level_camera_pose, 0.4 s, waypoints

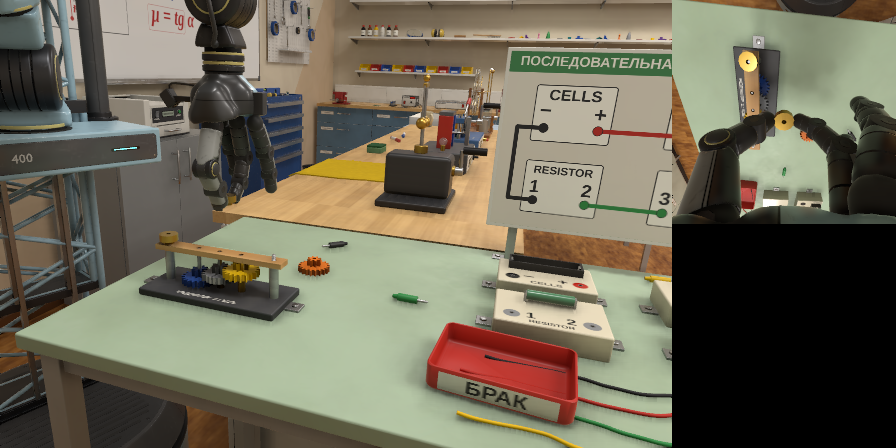R -162 185 752, 0 100 0, 30 0 96, 22, tips 0 -24 176, 30 95 176, 0 21 178, -30 95 177. Camera 1148, 1 29 96, 100 -3 0
R460546438500600500530500596022t500500500i500500500m500500500r500500500

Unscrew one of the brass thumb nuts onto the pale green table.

R452557447500600500583500555007t500510497m500486494
